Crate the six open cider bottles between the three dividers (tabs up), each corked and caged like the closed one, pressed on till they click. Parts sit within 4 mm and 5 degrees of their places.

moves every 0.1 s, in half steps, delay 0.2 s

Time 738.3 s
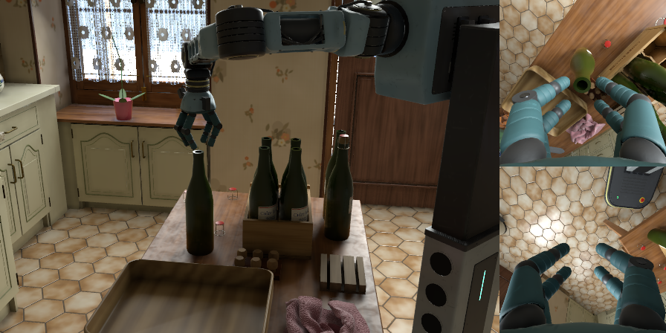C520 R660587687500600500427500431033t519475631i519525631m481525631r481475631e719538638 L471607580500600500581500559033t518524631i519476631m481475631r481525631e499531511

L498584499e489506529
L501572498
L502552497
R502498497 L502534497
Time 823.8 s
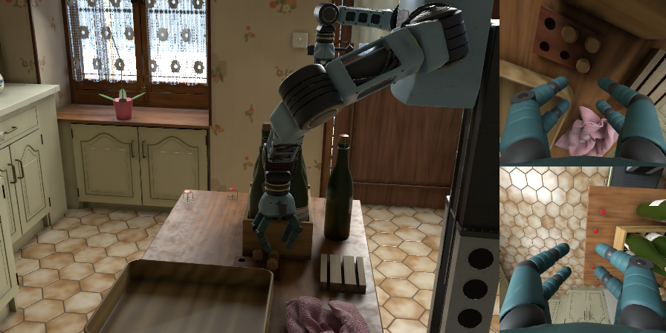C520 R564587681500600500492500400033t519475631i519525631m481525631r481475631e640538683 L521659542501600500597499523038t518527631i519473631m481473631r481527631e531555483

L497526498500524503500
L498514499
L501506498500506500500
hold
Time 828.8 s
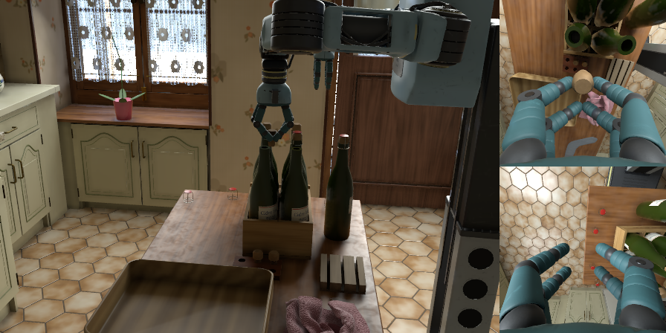C520 R564587681500600500492500400033t519475631i519525631m481525631r481475631e640538683 L518596568500600500600500503021t519519631i519482631m481493627r481506627e524525491

L496502615
L497512604
L499522578t500491497i501516494m500502499r500498499
L500530549
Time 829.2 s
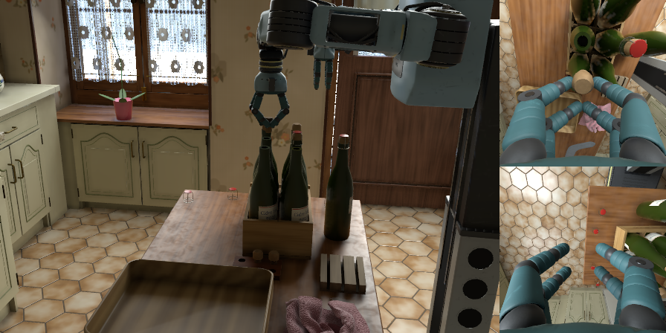C520 R564587681500600500492500400033t519475631i519525631m481525631r481475631e640538683 L517595590500600499600500504021t519519631i519482631m481493627r481506627e524526513

L500524520i501515494m500501499r500499499
L499512504i501515494
Li501516494r500498499
Lt500490497i501517494m500503499r500497499
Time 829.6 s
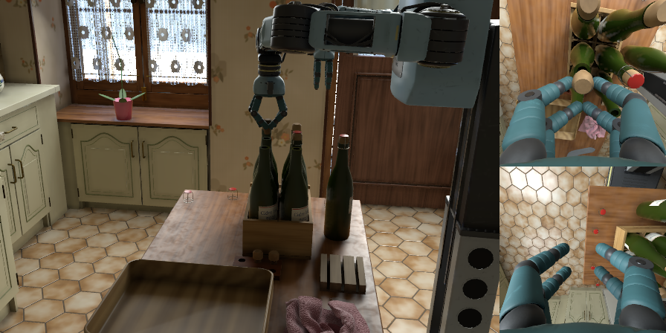C520 R564587681500600500492500400033t519475631i519525631m481525631r481475631e640538683 L517599599500600500600500504021t519519631i519482631m481493627r481506627e526530524

Li501518493m500504499r500496499
L504502498i501518493
L502508497500498500500i501518493
L502516497i501517494m500502499r500498499
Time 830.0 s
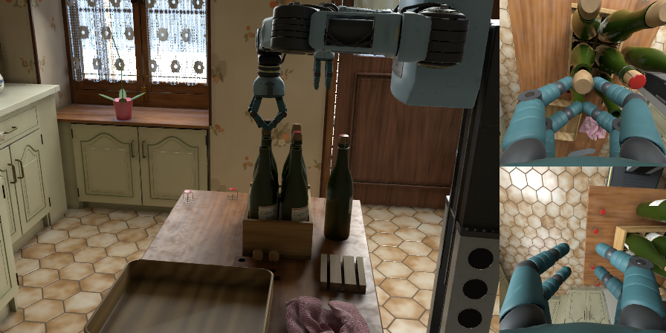C520 R564587681500600500492500400033t519475631i519525631m481525631r481475631e640538683 L517600599500600500600500504021t519519631i519482631m481493627r481506627e526530524

L501520498497500500500t500491497i501516494m500501499r500499499
L501518498i501515495
L501510498500500500500t500492498i501514495m500501500r500499500
Li501515495
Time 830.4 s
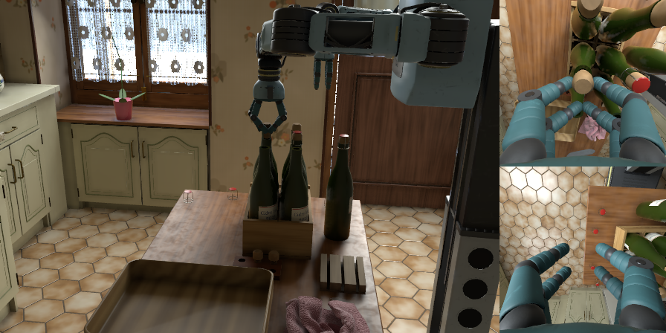C520 R564587681500600500492500400033t519475631i519525631m481525631r481475631e640538683 L517602599500600499600500505021t519519631i519482631m481492627r481506627e526531525

Lt500491497i501516494m500502499r500498499
Li501515495m500501499r500499499
Lt500492497i501513495
L502500497i502513495m500499500r500501500
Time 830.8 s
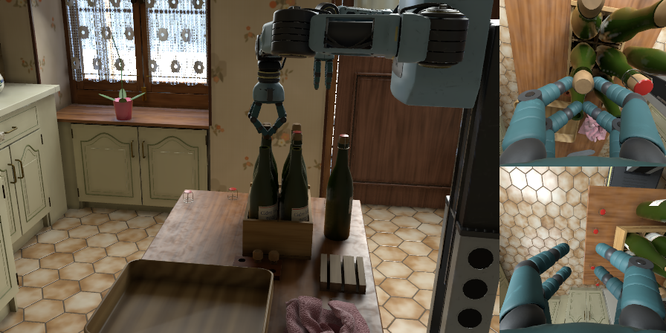C520 R564587681500600500492500400033t519475631i519525631m481525631r481475631e640538683 L517603599500600499600500505021t519519631i519482631m481492627r481506627e526532525

L502510497i502514495m500501500r500499500
L502520497t500490497i502517494m500504499r500496499
L502522497t500488496i502519492m500506497r500494497
L501518498t500491497i501515495m500504498r500496498
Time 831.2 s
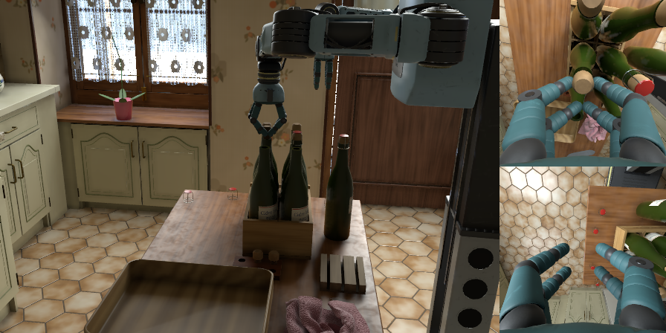C520 R564587681500600500492500400033t519475631i519525631m481525631r481475631e640538683 L517605599500600499600500505021t519519631i519482631m481492627r481507627e526532525

L501510498t500497499i500505498m500501499r500499499
Lt500501500i500499500m500498500r500502500
Lt500503500i500497500m500496501r500504501
Lt500505500i500495500m500494501r500506501
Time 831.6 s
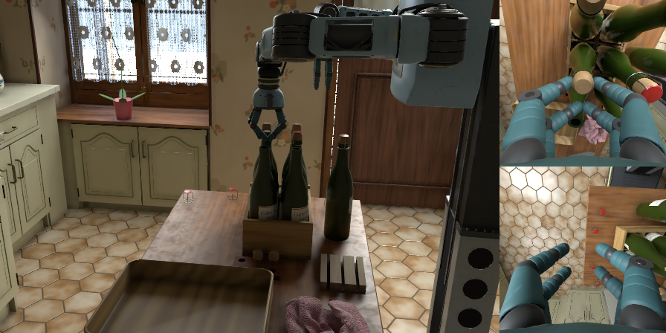C520 R564587681500600500492500400033t519475631i519525631m481525631r481475631e640538683 L517608599500600499600500505022t519519631i519481631m481492627r481506627e527534526

Lt500509500i500492500m500486503r500515503
Lt500505500i500494500m500486503r500515503
Lm500488503r500513503
Li500499500
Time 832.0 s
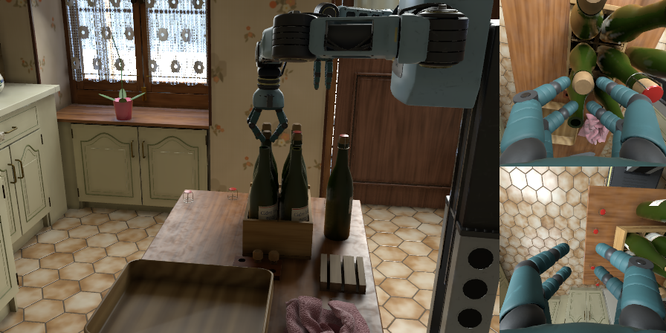C520 R564587681500600500492500400033t519475631i519525631m481525631r481475631e640538683 L517608599500600499600500505036t519527631i519475631m481483629r481516629e527534526

Lm500496501r500505501
hold
hold
L502478497m500499500
L502458494
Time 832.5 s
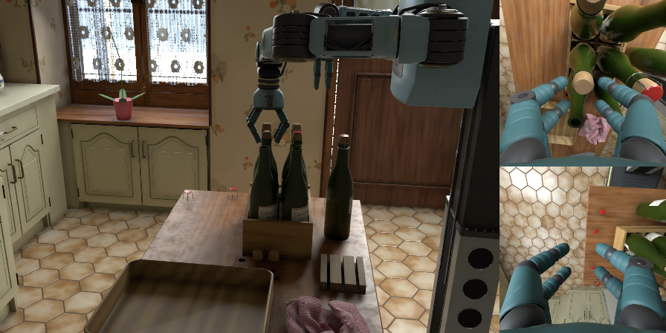C520 R564587681500600500492500400033t519475631i519525631m481525631r481475631e640538683 L517608599500600499600500505038t519527631i519473631m481474631r481526631e527534526

L506452482500494500500
L508462464500486500500
L511480437500478500500
L514492412500470500500
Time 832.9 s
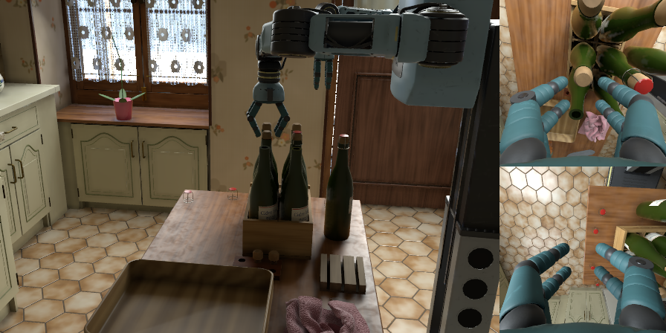C520 R564587681500600500492500400033t519475631i519525631m481525631r481475631e640538683 L517602598500600499600500507038t519527631i519473631m481473631r481527631e525530522

L519502391500464500500
L521506377498460499500
L525514373500458497500e501486388
L523522374500458497500e509496391
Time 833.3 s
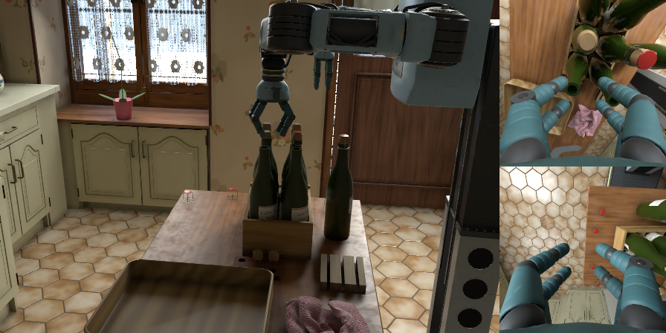C520 R564587681500600500492500400033t519475631i519525631m481525631r481475631e640538683 L519600585499600500597501522038t519527631i519473631m481473631r481527631e523528510

L521538387498460499500e514506402
L518554402498462499500e516518423
L514574429498464499500
L509590453500468500500
